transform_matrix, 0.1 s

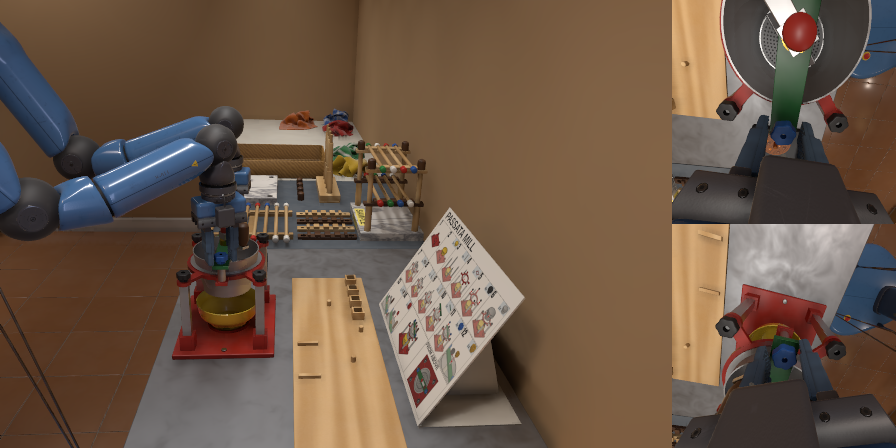R 543 -9 224, 0 0 -100, -95 -31 0, 36. L 565 177 224, 0 0 -100, -98 18 0, 36. Base. Camera 553 -976 683, 21 90 -37, 98 -21 4
right matrix: 0.308 -0.951 -0.002 0.543 -0.951 -0.308 0.002 -0.009 -0.003 0.001 -1.000 0.224; gripper: 0.036
left matrix: -0.181 -0.984 0.001 0.565 -0.984 0.181 0.000 0.177 0.000 -0.001 -1.000 0.224; gripper: 0.036
base: 0.000 0.000 0.000

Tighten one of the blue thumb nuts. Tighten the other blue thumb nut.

right matrix: 0.694 -0.720 -0.003 0.544 -0.720 -0.694 0.001 -0.009 -0.003 0.001 -1.000 0.224
left matrix: 0.269 -0.963 0.001 0.565 -0.963 -0.269 0.000 0.177 0.000 -0.001 -1.000 0.224
